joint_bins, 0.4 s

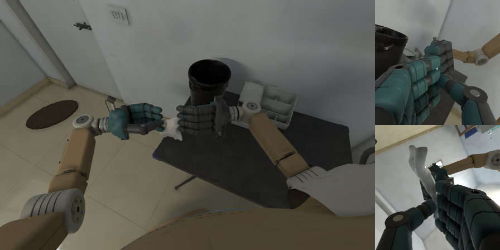R joints 4 25 84 115 -78 -152, 469 -155 979, 24 97 0, -84 21 51, 0, tips 0 -14 179, 43 6 185, 14 6 185, -14 6 185, -43 6 185. L joints 33 3 50 94 -98 12, 496 -50 974, -25 -97 0, -90 24 37, 0, tips 0 13 181, 43 -5 184, 14 -5 184, -14 -5 184, -43 -5 184. Torso joints 599. Camera 89 -28 1488, 55 -20 -81, -35 -94 0

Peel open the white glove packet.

128 128 128 128 128 128 1 128 128 128 128 128 128 128 128 128 128 128 128 128 128 128 127 131 129 130 126 129 0 128 128 128 128 128 128 128 128 128 128 128 128 128 128 128 128
